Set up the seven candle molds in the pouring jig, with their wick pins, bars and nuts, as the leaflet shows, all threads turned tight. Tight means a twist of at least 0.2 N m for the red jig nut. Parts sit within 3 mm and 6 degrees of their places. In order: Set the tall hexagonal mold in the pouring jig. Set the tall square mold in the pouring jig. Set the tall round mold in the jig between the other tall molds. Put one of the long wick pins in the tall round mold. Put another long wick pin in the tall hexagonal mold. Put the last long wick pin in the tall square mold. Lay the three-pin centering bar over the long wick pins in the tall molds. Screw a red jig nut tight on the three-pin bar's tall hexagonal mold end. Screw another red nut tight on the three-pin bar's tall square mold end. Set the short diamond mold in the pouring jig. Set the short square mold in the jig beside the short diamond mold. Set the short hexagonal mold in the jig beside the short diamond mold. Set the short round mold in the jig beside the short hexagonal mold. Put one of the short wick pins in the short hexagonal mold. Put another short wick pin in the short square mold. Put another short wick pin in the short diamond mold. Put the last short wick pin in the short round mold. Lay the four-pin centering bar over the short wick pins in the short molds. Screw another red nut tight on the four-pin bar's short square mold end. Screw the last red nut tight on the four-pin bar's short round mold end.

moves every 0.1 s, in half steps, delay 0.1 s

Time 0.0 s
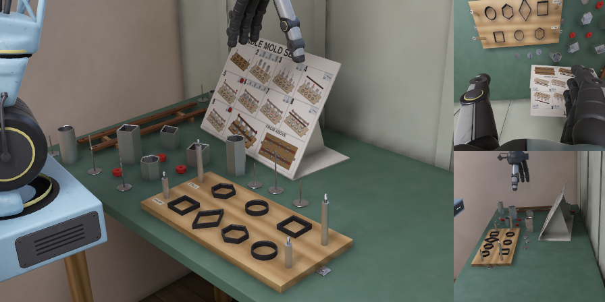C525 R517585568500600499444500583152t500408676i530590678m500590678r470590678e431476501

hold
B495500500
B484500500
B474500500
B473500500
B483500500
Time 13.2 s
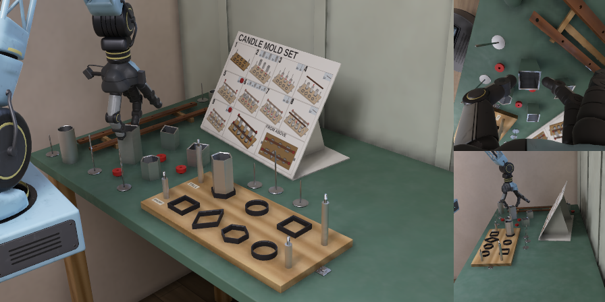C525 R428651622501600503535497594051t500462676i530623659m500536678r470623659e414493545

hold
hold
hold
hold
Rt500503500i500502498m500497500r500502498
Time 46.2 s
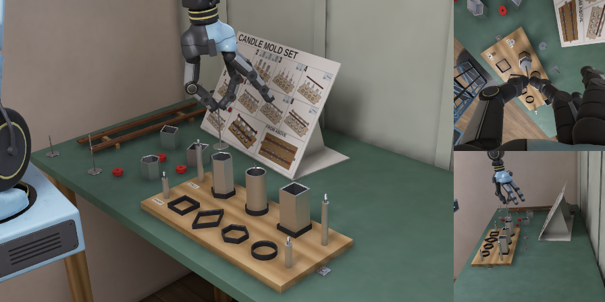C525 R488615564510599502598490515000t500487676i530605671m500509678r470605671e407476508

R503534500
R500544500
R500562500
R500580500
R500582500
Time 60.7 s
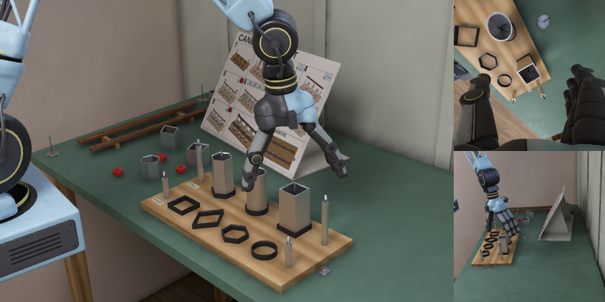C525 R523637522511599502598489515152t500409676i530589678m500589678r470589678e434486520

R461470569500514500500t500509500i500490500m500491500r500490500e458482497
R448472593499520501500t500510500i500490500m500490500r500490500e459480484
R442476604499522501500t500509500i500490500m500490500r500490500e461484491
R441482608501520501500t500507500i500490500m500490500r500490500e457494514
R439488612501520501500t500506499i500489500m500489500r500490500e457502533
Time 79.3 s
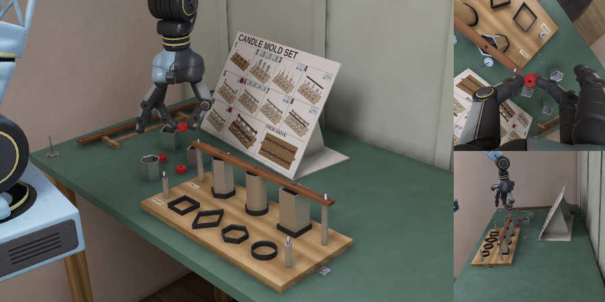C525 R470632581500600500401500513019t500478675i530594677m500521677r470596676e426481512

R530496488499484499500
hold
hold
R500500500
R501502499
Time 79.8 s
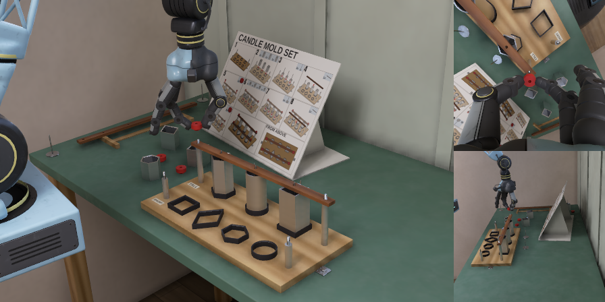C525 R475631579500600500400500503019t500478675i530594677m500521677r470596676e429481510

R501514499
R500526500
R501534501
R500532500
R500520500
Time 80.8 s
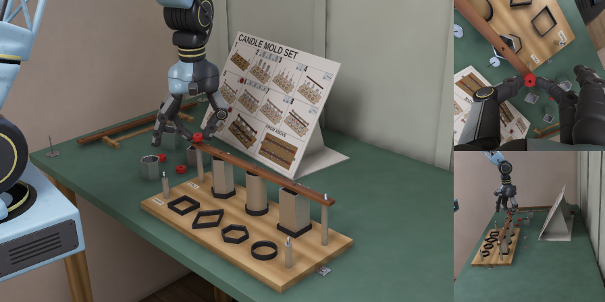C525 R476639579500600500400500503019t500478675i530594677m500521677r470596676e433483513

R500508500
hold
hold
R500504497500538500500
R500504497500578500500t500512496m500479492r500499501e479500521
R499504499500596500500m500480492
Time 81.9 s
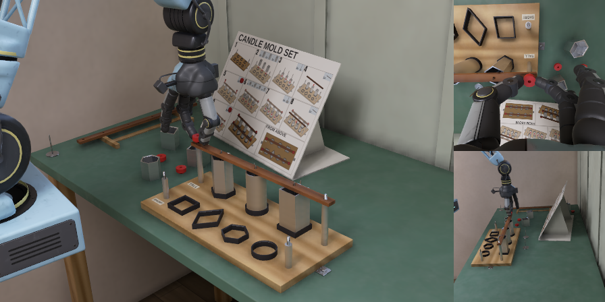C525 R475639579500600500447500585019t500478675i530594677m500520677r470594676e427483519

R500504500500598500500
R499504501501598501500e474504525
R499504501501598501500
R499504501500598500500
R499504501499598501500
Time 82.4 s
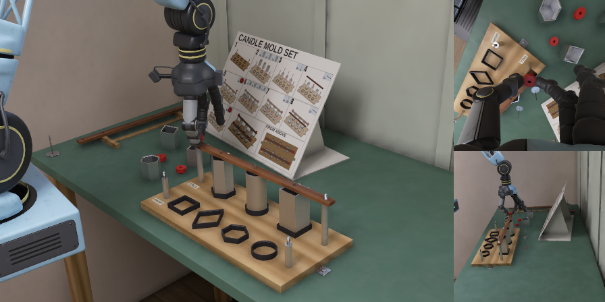C525 R475639579500600500532500595019t500478675i530594677m500520677r470594676e420484524

R499504501500598500500
R500504503500598500500
R500504503500598500500
R501504501500598500500
R501504501500598500500
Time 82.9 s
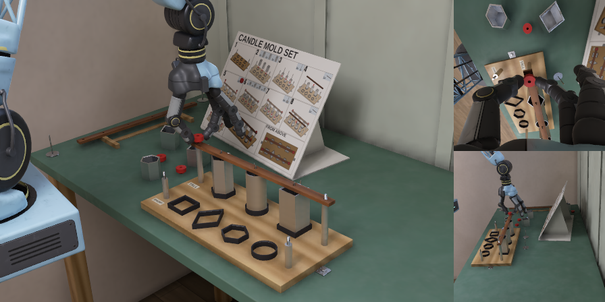C525 R475639579500600500594500534019t500478675i530594677m500520677r470594676e415484530

R501504501500598500500e471510531
R501502501500600500500
R501502501500602500500
R501504501500602500500
R501504501500602500500t500512496m500482494
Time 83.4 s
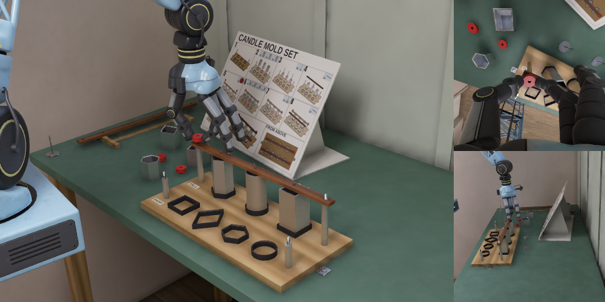C525 R475639579500600500585500448019t500478676i530594677m500520677r470594676e407486536

R501502501500604500500
R501502501500604500500e463520539
R501504501500602500500m500483494
R501504501500602500500t500511496
R501502499501602501500
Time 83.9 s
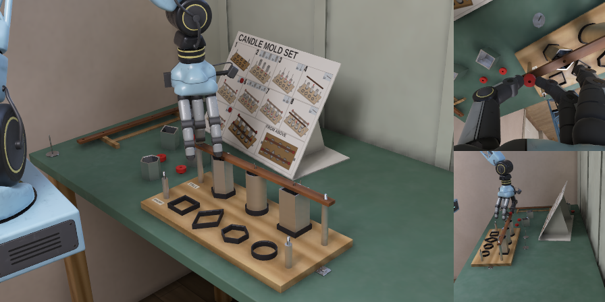C525 R475639579500600500509500400019t500478675i530594677m500520677r470594676e398490544

R501502499500602500500e460530545
R501504499500602500500m500484494
R500504500500602500500
R500502500500588500500
R500502500499560501500
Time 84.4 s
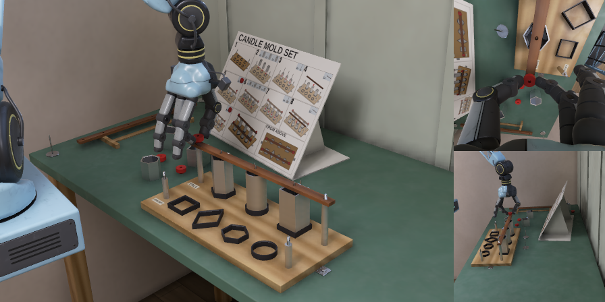C525 R475639579500600500425501433019t500478675i530594677m500520677r470594676e388497555

R500502500500536500500
R500502500501526501500
R500502500500524500500
R500502500500524500500
R499502499500524500500m500483494e481522521
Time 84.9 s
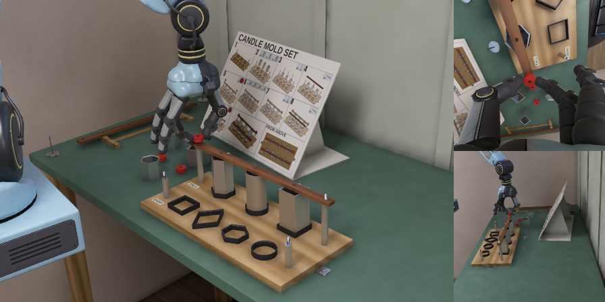C525 R475639579500600500406500466019t500478675i530594677m500521677r470594676e384501560

R499504499500526500500e473536535
R499504499499526501500e457558553
R500502500500520500500e456562555
hold
Rt500512496
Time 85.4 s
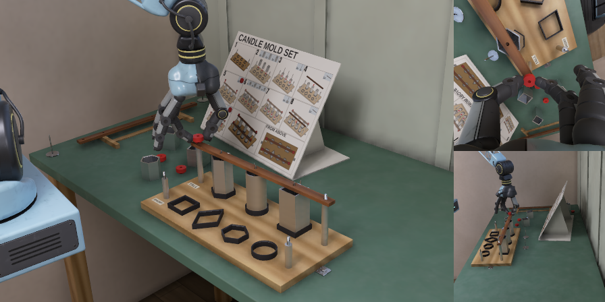C525 R475639579500600500401500487019t500477675i530594677m500520677r470594676e376512569

hold
hold
R499502499500498500500t500507498m500490497e494512508
R499502499500496500500t500501500m500499500e490518513
R499500499500494500500t500499500m500501500e493512510
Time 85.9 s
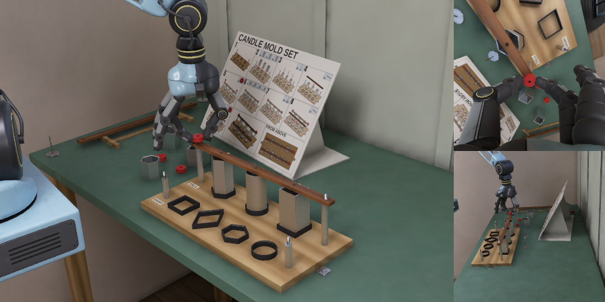C525 R475639579500600500401500487020t500477676i530594677m500520677r470594676e374513571

R499500499500488500500e500500500
R500500497500458500500t500500499m500501500
R500500497500426500500t500499500m500501500
R501500499500408500500t500497500m500504500
R500500500500402500500t500497500
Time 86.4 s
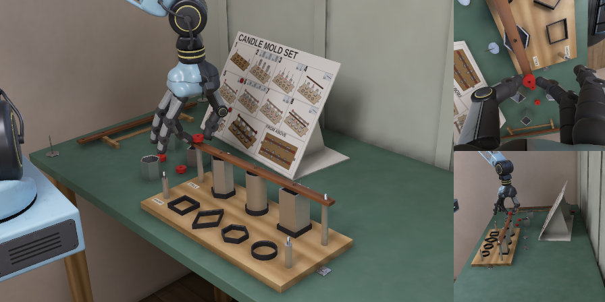C525 R475639578500600500409500458025t500475676i530594677m500523678r470594676e376510568

R500498500500400500500t500497499
R500498500501402499500t500498500i500513494r500513494e534460458
R501498499501402499500i500517491r500517491
R500500500499402499500i500517490m500501500r500519488
R503498500500402500500i500512491r500515489
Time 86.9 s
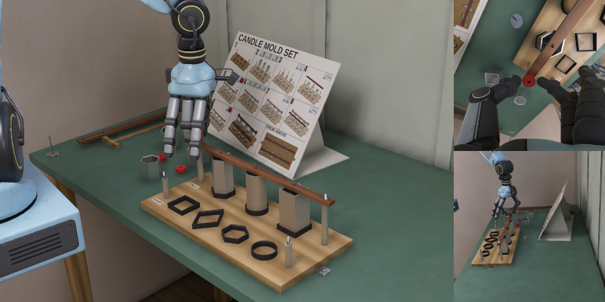C525 R475639578500600500477500403031t500471676i530605672m500526678r470605671e386499557

R501498499501400499500i500511491r500513490
R500498500501398499500i500511491
R500500500500398500500r500506496e537476464
R501500501500398500500
R500500500500398500500
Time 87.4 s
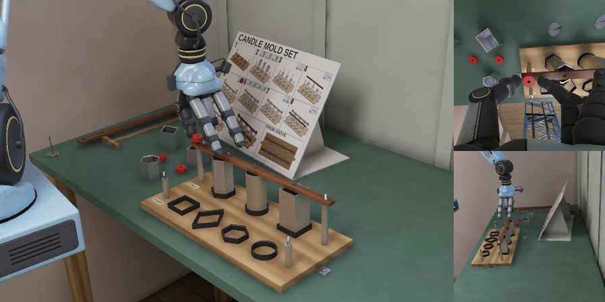C525 R476639579500600500564500423032t500471676i530623658m500527678r470623658e397491546

R501498499501400499500i500501499
R500498500500402500500e530486471
R500500500500402500500
R499500501500402500500
R500500500500402500500
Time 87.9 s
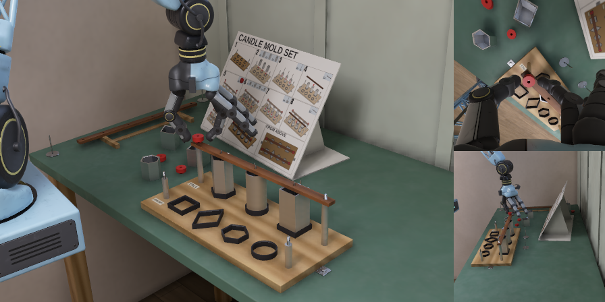C525 R476639579500600500600500505032t500471676i530625657m500527678r470625657e406487538

R500498500500402500500
R500500500500402500500e523494478
R500500500500404500500
R499500501500404500500
R500498500500402500500
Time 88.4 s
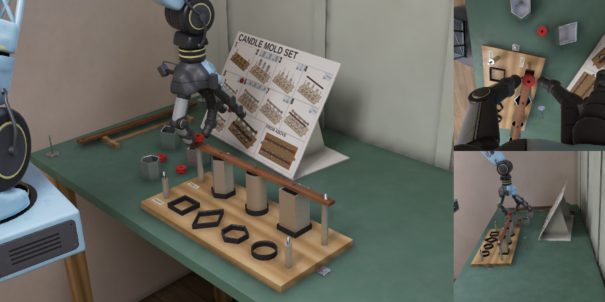C525 R475639579500600500558500582032t500471676i530625657m500527678r470625657e413485531

R500498500500402500500
R500500500500402500500
R500500500501404501500e521496482
R499500499501406501500
R499500499500406500500
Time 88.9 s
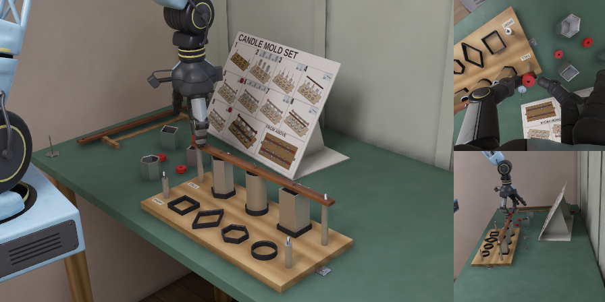C525 R475639579500600500471500596032t500471676i530625657m500527678r470625657e420484525

R500500500501406499500
R501498499501414499500
R500498497500448500500
hold
hold
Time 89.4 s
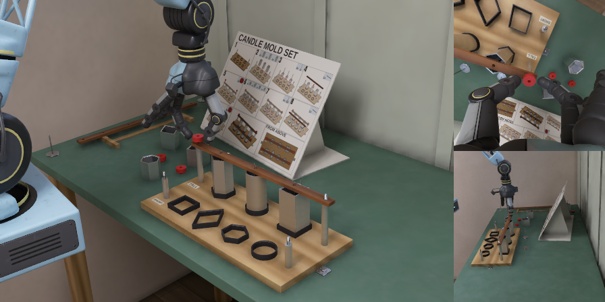C525 R475639579500600500414500551032t500471676i530625657m500527678r470625657e424483520

hold
R500502500500504500500t500502500m500499500
R500502500500504500500t500505500m500496500
R500500500500506500500
R500500500500506500500t500505500m500496500
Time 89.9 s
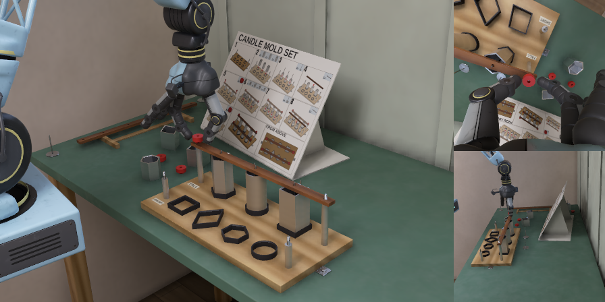C525 R475639579500600500414500552030t500473676i530625657m500526678r470625657e425483521

R500500500500506500500t500504500m500496500
R500500500500504500500t500502500m500499500
R499500501500504500500t500506498i500496503m500492497r500496503
R499500501500512500500t500512495i500493506m500483493r500493506
R500500500500544500500t500515494i500492506m500479492r500493506
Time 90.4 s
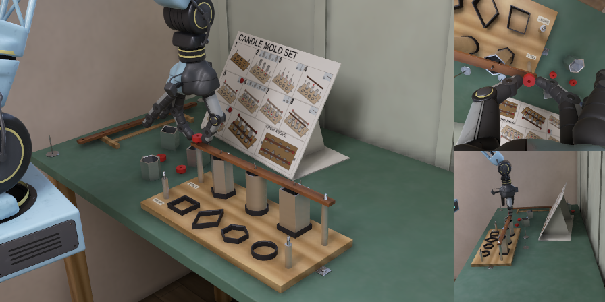C525 R475639579500600500417500556022t500476676i530624658m500521677r470623658e424483521

R500500500500576500500i500492506m500481492r500492506
R500498500500594500500t500516494i500492506m500479492r500492506e474502522
R500498500500598500500i500492505r500492506
R499498501500598500500i500492505r500492505
R500498500500598500500i500492505r500492505
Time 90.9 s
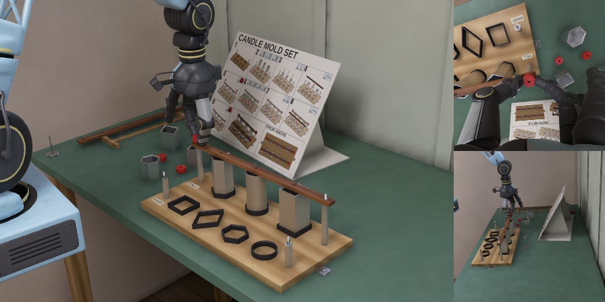C525 R475639579500600500468500595019t500477675i530611667m500519677r470612667e420484525

R500498500501596501500i500492505m500480492r500492505
R500498500501596501500t500515494i500492504r500492504e474504522
R501498501500598500500t500514495i500491504m500481493
R500498503500598500500
R500498500500596500500i500496502r500496502
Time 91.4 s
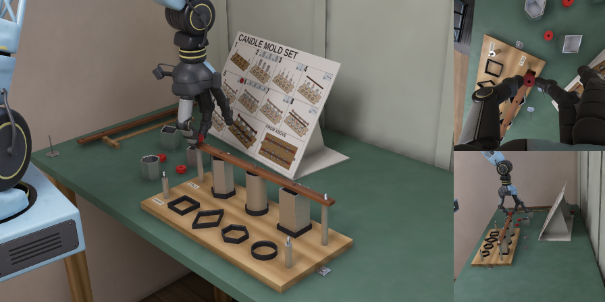C525 R476639579500600500554500584019t500477675i530599674m500519677r470599674e414485531

R500500500500596500500
R501500501499598501500t500514495m500483493
R501498501499598501500t500513495i500499501r500498501e469512531
R500500500500600500500m500484494r500499500
R500498500500602500500
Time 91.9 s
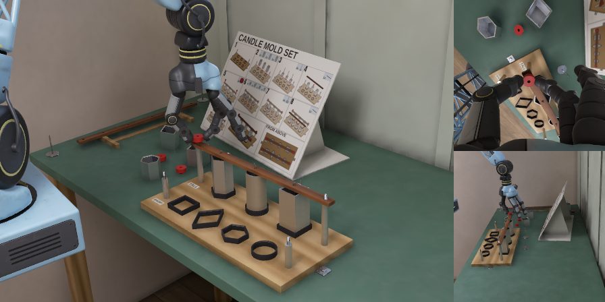C525 R476639579500600500599500510019t500477676i530595676m500519677r470595676e407487537

R500500500500602500500e466516534
R501500501500602500500
R500498500500602500500
R501500499500602500500e460524539
R501500499500600500500
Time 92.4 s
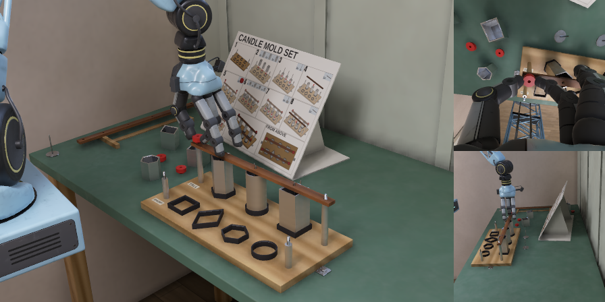C525 R475639579500600500567500426019t500477675i530594676m500520677r470595676e398491545

R500500500500600500500
R501500499501602501500e460532545
R501500499501602501500
R500500500499600501500
R501498499499598501500
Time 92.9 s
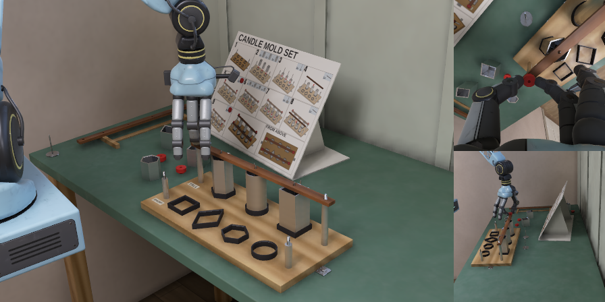C525 R475639579500600500480500402019t500477675i530594676m500520677r470595676e387498557

R501500499500596500500
R501500499500592500500e461544541
R501500499500562500500
hold
hold
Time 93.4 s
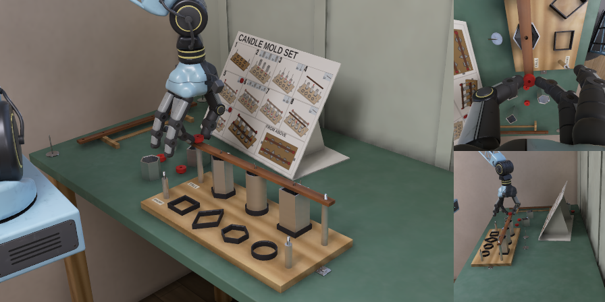C525 R475639579500600500416500446019t500477675i530594676m500520677r470595676e377509567

hold
R500498497500496500500t500510497m500486495
Rt500504499m500494498
R501498499500494500500t500499500m500501500
R500498500500488500500
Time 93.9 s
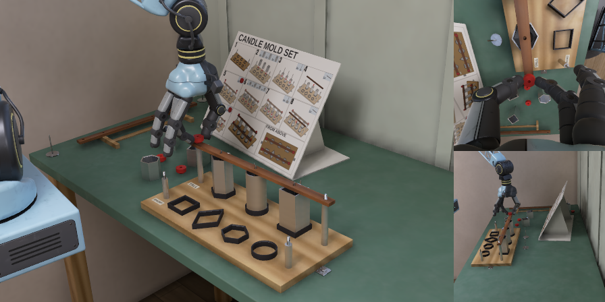C525 R475639579500600500416500446020t500477676i530594676m500520677r470595676e378509566

R500500497500456500500m500501500
R500500497500422500500t500499500
R501498499500404500500t500498500m500502500
R500498500501400499500t500497499m500503499e534460458
R500498500501400499500t500497499
